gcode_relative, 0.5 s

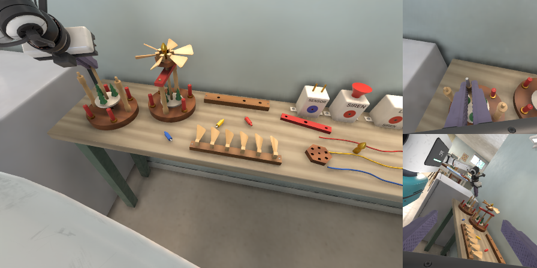R 327 -279 264, 8 99 -7, 90 -4 43, 128. L 474 545 195, 58 42 -69, 59 -81 0, 9. Base. Head 24 49. Camera 141 32 465, 60 27 -75, 41 -91 0

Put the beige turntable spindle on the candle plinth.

T2 G91 G1 X2.0 Y-0.9 Z-15.7 A0.2 B0.7 C0.0 S0.0
